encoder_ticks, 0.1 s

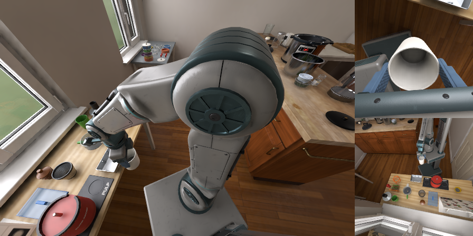R joints -22 0 24 131 0 49 -33, 285 238 271, 1 0 -100, 99 -17 1, 79. Torso joints 486. Base. Camera -4 120 775, 61 -26 -75, -39 -92 0
1793,2046,2326,3541,2045,2601,1671,79,486,0,0,2048

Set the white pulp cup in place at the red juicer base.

1793,2049,2326,3538,2043,2600,1673,73,486,6,0,2057
